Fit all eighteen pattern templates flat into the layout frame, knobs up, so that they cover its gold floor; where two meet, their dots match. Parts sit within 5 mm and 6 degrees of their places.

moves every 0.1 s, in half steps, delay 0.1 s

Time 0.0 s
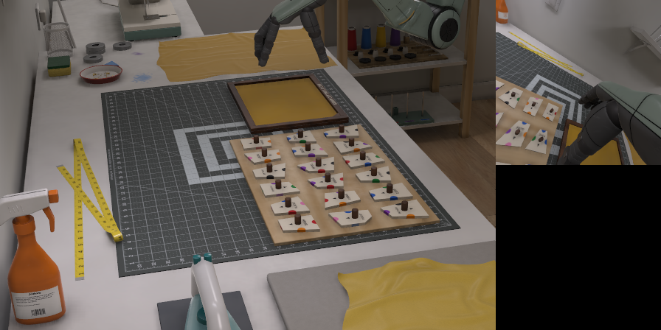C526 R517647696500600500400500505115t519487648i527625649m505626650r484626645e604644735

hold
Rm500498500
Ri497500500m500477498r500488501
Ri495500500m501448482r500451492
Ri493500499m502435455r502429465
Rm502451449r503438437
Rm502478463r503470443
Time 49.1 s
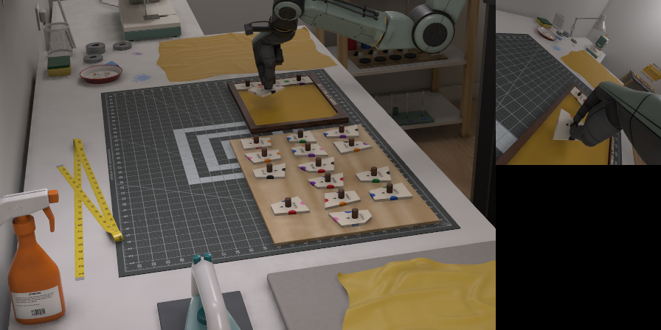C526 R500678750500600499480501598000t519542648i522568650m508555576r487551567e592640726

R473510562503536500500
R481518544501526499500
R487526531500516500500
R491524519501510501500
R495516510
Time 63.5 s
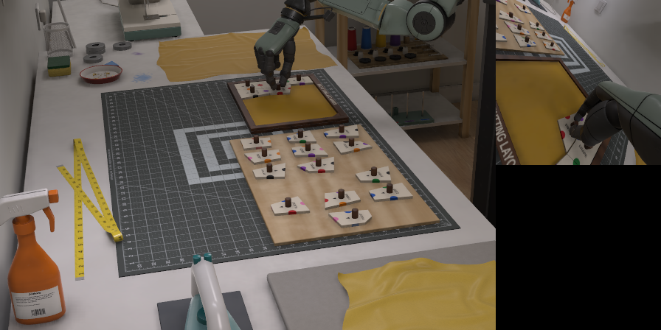C526 R510688768500600500420500440002t520542649i521573650m508554575r487552568e605643747

Rt500489499i499508500m500500502r500498505
Rt500491500m500499508r500499506
Rm500499506r500499506
Rm500499509r500499506
Rm500500506r500498505
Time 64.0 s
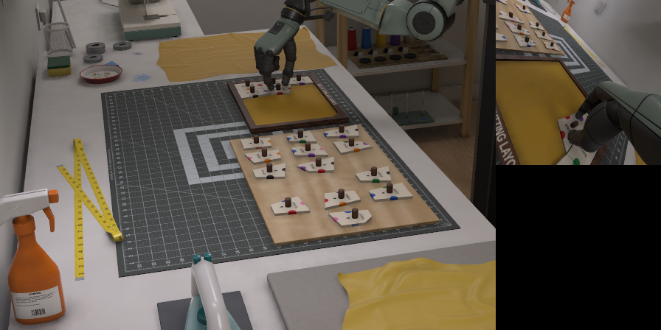C526 R510688768500600500420500440015t520532649i521581650m508552583r487550575e605643747

Rm500500506r500499504
hold
Rm500500503
Rr500500501
hold
R500496500
R500486500
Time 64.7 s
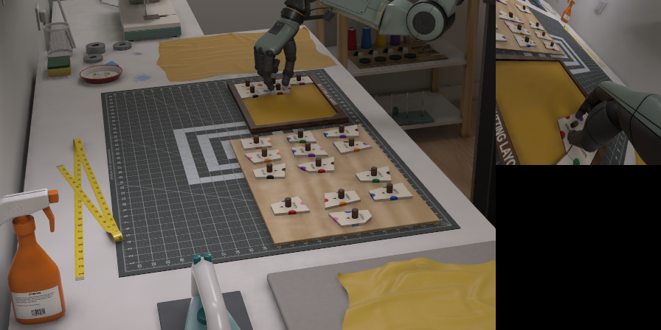C526 R510688768500600500420500440015t520532649i521581650m508552590r487549580e605643747

R500476497
R502472490
R504470475
R508472455
R511478435t500503500i500498500
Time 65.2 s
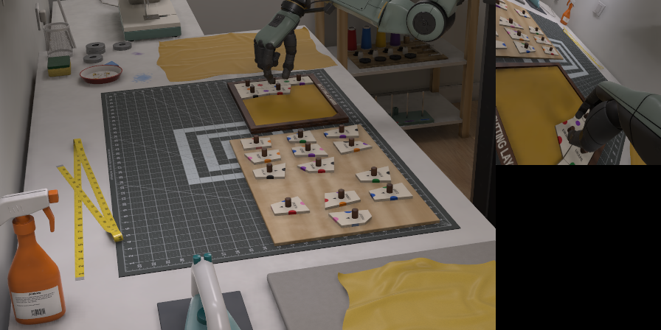C526 R511681764499600500420500440015t520532649i521581650m508552590r487549580e606644745

R515486413500498500500t500502500i499500500
R518492395t500505499i500496499m500500498r500500498
R520498382499498499500t500501500i500499500m499500500r500499500
R521500375499498499500t500501500
R520500374t500504499i500498500m500500499r500500499
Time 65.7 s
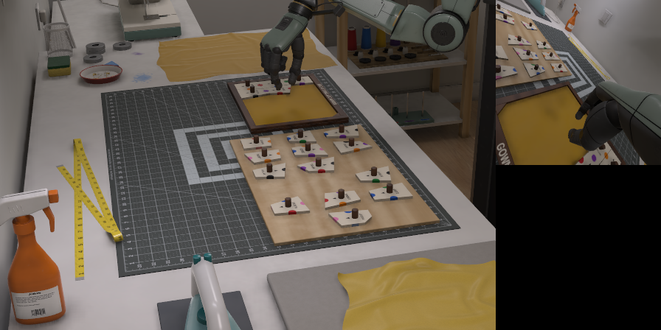C526 R515678737500600500421500439011t520535648i521578649m508552589r487548579e615648734

R520500374499496501500t500499500i500500501m500501500r500500501
R521500372t500501500i500499500r500501500
R521500372497498500500t500504499i500496499m500500499r500500499
R520502374499498499500t500498501i500499500m500500501r500500501
R518500375r500500501
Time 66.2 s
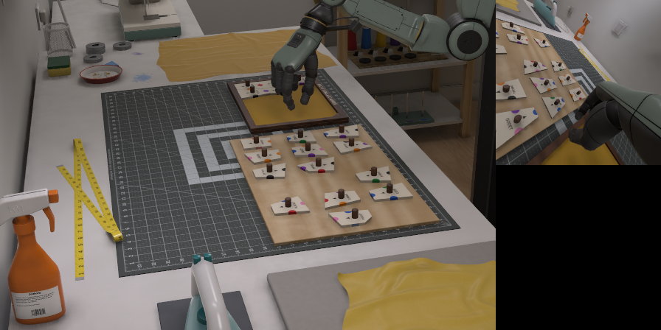C526 R521678698500600501422501437006t520538648i521576649m508552588r487548579e622649726

R520500374497496500500r500500501
R521500372
R521500372
R520500374499498501500
R520500374499496501500
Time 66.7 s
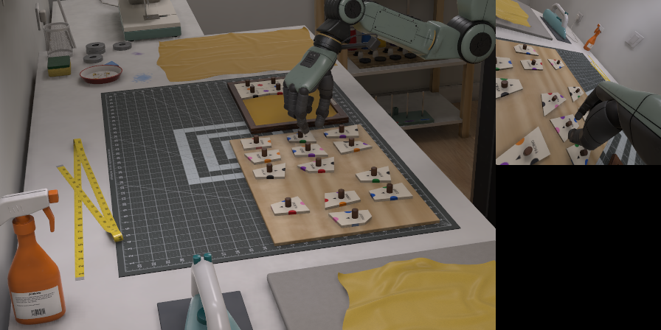C526 R527678663500600501424501435012t519534649i521578650m508553590r487548580e621649719

R520500374
R519500372497498500500
R518500378497498500500
R518500389
R514500406499498501500
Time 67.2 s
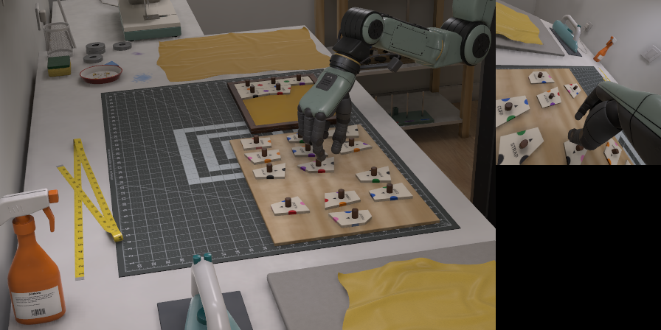C526 R532678632500600501425501434012t520534649i521578650m508553590r487548580e614646706

R509504424
R507508442497498500500
R505512458
R503514473
R501512486
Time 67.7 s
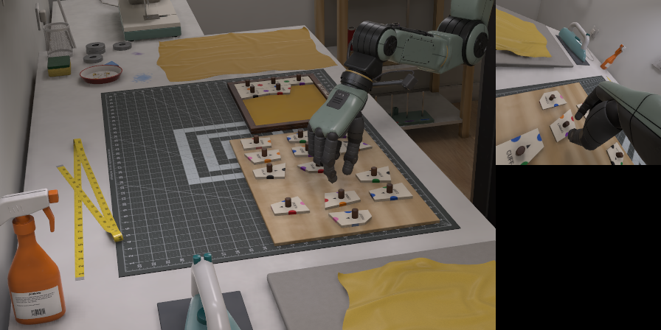C526 R535681614500600500426500433012t520534649i521578650m508553590r487548580e612643699

R500508494
hold
hold
hold
R499510501
R500522503t500503500i500498500
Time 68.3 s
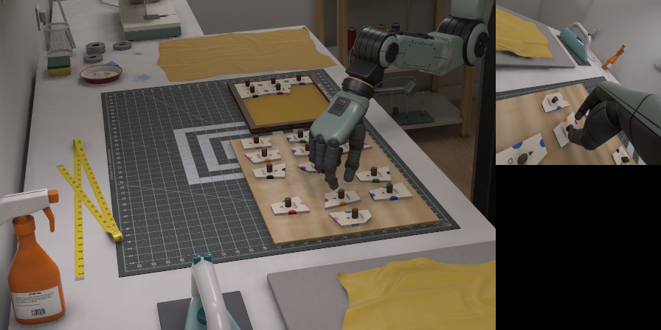C526 R535682613500600500426500433012t520534649i521578650m508553590r487548580e612643699

R501524501t500505499i500497499m500500499
R500520500t501509498i501493498m500500497r500500497
R500514500t500503500i500498500m500499500r500500501
R500510500i500501500m500500501r500500501
Rt500502500i500499500m500500499r500500499
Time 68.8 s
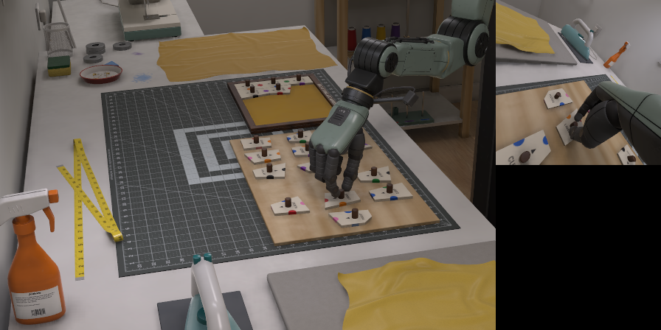C526 R535688613500600500426500433003t520541648i521573649m508552588r487548579e612643699

Rt500499500i500500501m500501501r500501500
Rt500502499i500500501r500500499
Rt500505499i500496499m500500499r500500499
Rt500502500i500498500m500500501r500499501
Rt499502501i500496500r500500501
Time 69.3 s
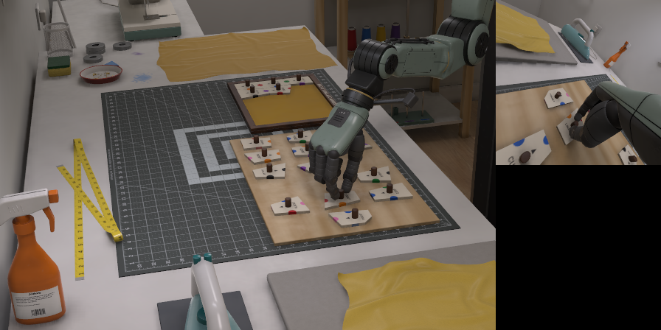C526 R535688613500600500426500433000t520543648i521572650m508553589r487549578e612643699

Rt500499500i500499500m500500501
Rt500504498i501496498m500500498r500500498
Rt501508497i501493497m500499496r500500496
hold
Ri501493498m500500496r500500496
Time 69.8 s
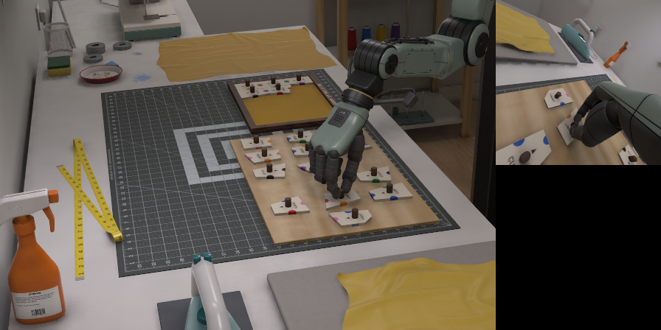C526 R535688613500600500426500433000t520544648i521571649m508552587r487548576e612643699

Rm500500496r500500497
Rm500500496r500500497
Rt501507498m500500496r500501497
Rm500500496r500501497
R500498500
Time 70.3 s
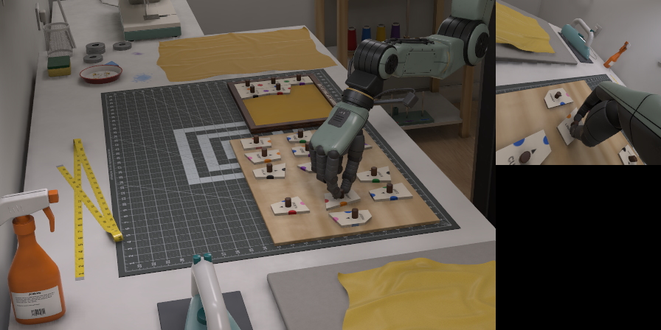C526 R535688613500600500426500433000t520544648i522570649m508552581r487549572e612643699

R500492500m500500496r500501497
R501486501
R500476508
R499470517m500501498r500502498
R498468534
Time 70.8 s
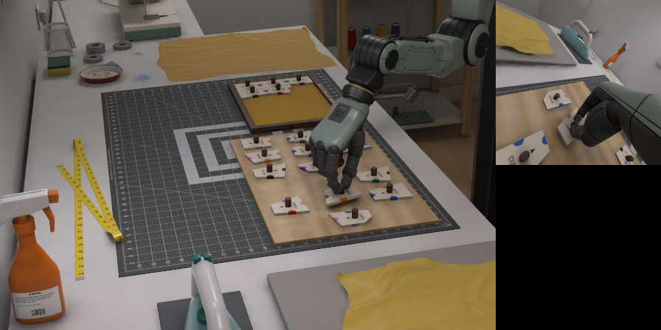C526 R535683615500600500426500433000t520544648i522570649m508553577r487551568e612644700

R498474554
R495482578
R494490597500502500500
R493496614
R493500626501502499500
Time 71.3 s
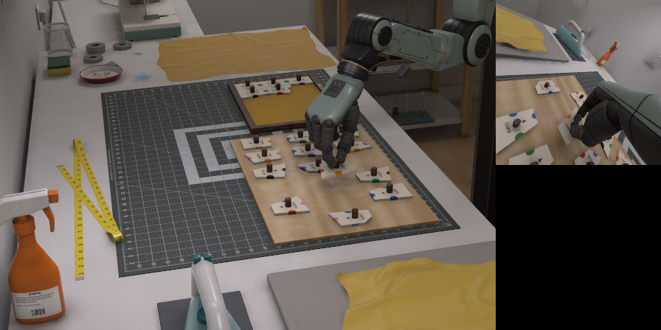C526 R534678638499600499425499434000t520544648i522570649m508554575r487552567e619648712

R494500630
R494500630503502500500
R493502628
R491502630501502499500
R493502631
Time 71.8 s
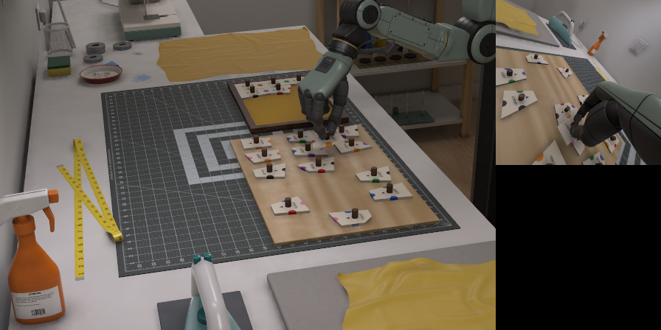C526 R532678674500600499424499435000t520544648i522570649m508554575r487552567e629650724

R491502630503502500500
R493502631
R491500630501502499500
R493502628
R493502631504502499500
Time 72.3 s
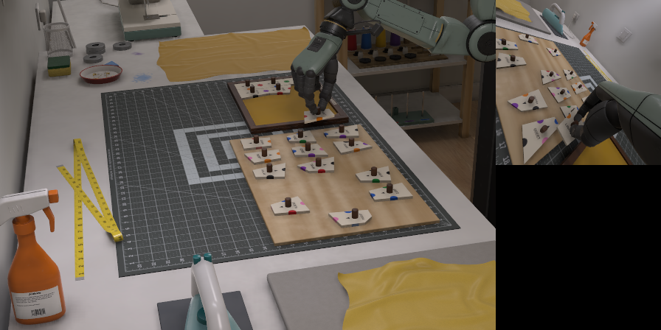C526 R530678710499600499423499436000t520544648i522570649m508554575r487552567e631650728

R491500633
R491500633501502499500
R493502631501504499500
R491500630
R492500619
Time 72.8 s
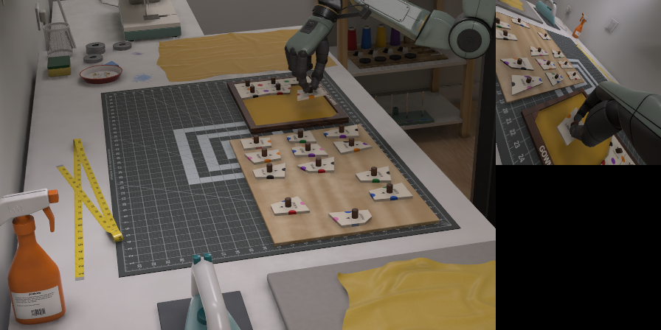C526 R529679742499600499422499438000t520544648i522570649m508554575r487552567e623649734

R492502607t502508498
R495506589501502499500
R497512571
R498520551
R497526535
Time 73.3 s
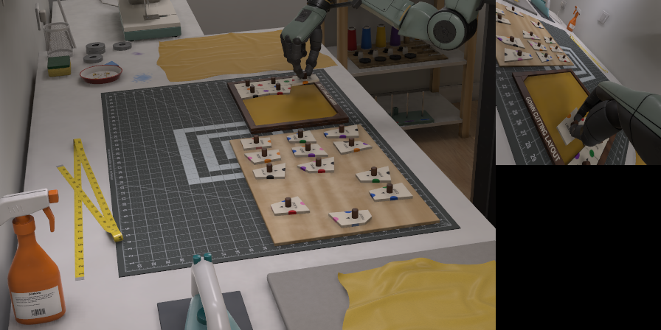C526 R527681767500600499421499438000t520544648i522571649m508554575r487552567e616647743

R498524521
R499518511
hold
R500502500
hold
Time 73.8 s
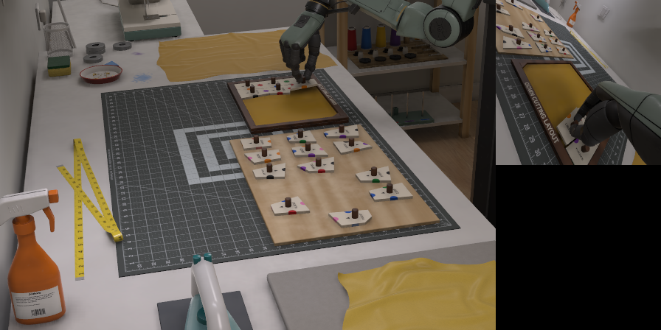C526 R527685771500600500421500438000t520544648i522571649m508554575r487552567e615647744

hold
R500502500
R500504500500496500500
R501508499
R500508500
R500510500
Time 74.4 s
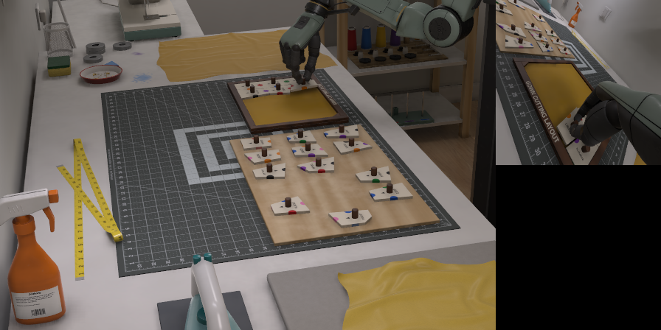C526 R527687771500600500422500437000t520544648i522571649m508554575r487552567e615646744

R500508500
R501506504
R500502508
hold
hold
